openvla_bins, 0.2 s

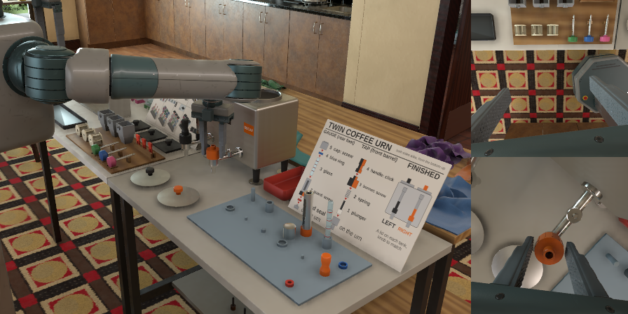R -73 -16 1658, 0 91 41, 92 16 -35, 52. L -652 -412 1799, -1 91 40, 71 29 -64, 128. Base. Camera 790, 1 -91 -41

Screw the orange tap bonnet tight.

129 128 128 128 127 129 24 128 128 128 128 128 128 255 128 128 128
